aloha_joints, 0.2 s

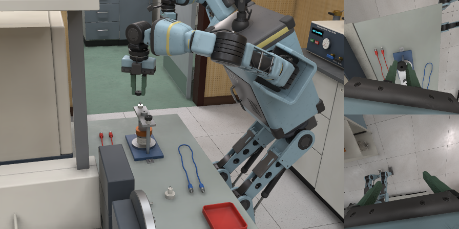R joints 60 115 -6 127 123 -96 31, 305 -421 215, 0 0 -100, 0 -100 0, 110. L joints 148 26 -110 77 -65 89 112, 584 167 175, 0 0 -100, -91 42 0, 23. Torso joints 359. Base. Camera 901 1500 716, -29 -86 -42, -95 30 4
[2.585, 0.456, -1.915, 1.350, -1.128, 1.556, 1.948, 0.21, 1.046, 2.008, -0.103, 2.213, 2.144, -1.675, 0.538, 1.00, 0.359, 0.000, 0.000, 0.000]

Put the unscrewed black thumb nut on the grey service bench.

[2.512, 0.400, -1.853, 1.342, -1.181, 1.547, 1.549, 0.13, 1.047, 2.008, -0.103, 2.214, 2.145, -1.675, 0.538, 1.00, 0.358, 0.000, 0.000, 0.000]
